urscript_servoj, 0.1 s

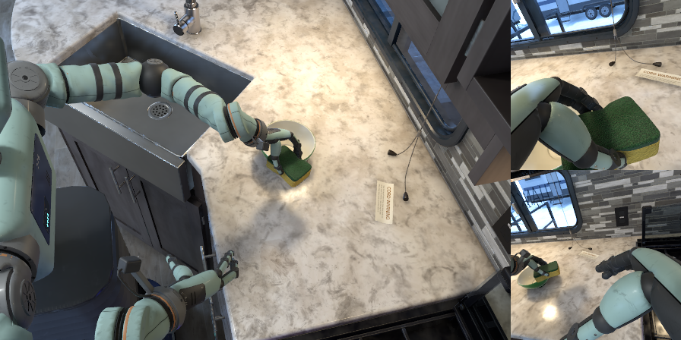R joints 7 84 33 131 124 -72 96, 372 -246 309, 6 81 -58, 99 -14 -9, 81, tips 13 -10 103, 18 89 104, 3 90 105. L joints 70 33 -50 90 59 -99 137, 624 52 117, 30 -42 -86, -82 -57 0, 48, tips 12 -4 104, 18 -64 106, 4 -65 105. Torso joints 278. Camera 370 -583 1010, 15 57 -81, 97 -22 2
servoj([0.1164, 1.4617, 0.5753, 2.2950, 2.1601, -1.2482, 1.6796]) # right
rq_move(0) # right
set_thumb([0.013, -0.010, 0.103]) # right
set_index([0.018, 0.089, 0.104]) # right
set_middle([0.003, 0.090, 0.105]) # right
servoj([1.2162, 0.5675, -0.8750, 1.5741, 1.0351, -1.7199, 2.3843]) # left
rq_move(102) # left
set_thumb([0.012, -0.004, 0.104]) # left
set_index([0.018, -0.064, 0.106]) # left
set_middle([0.004, -0.065, 0.105]) # left
set_torso([0.278])

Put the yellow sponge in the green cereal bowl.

servoj([0.1168, 1.4622, 0.5749, 2.2941, 2.1604, -1.2485, 1.6789]) # right
servoj([1.2186, 0.5695, -0.8728, 1.5697, 1.0381, -1.7208, 2.3799]) # left
rq_move(150) # left
set_thumb([0.013, -0.009, 0.105]) # left
set_index([0.018, -0.061, 0.106]) # left
set_middle([0.004, -0.063, 0.105]) # left
